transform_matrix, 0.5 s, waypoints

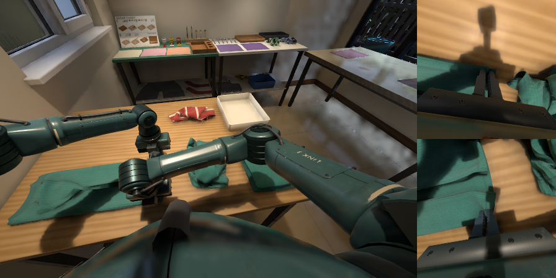R 344 113 817, 21 0 -98, -1 -100 0, 6. L 495 116 817, -6 -1 -100, -1 -100 1, 7. Base. Head -10 46. Camera 108 -14 1309, 68 -12 -72, -17 -99 0
right matrix: 0.977 -0.008 0.212 0.344 -0.008 -1.000 0.000 0.113 0.212 -0.002 -0.977 0.817; gripper: 0.006
left matrix: 0.998 -0.013 -0.063 0.495 -0.014 -1.000 -0.012 0.116 -0.062 0.013 -0.998 0.817; gripper: 0.007
base: 0.000 0.000 0.000
head: -0.173 0.804

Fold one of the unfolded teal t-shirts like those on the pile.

right matrix: 0.977 -0.007 0.213 0.343 -0.008 -1.000 0.002 0.117 0.213 -0.003 -0.977 0.814; gripper: 0.001
left matrix: 0.997 -0.013 -0.070 0.495 -0.013 -1.000 -0.002 0.120 -0.070 0.003 -0.998 0.813; gripper: 0.002
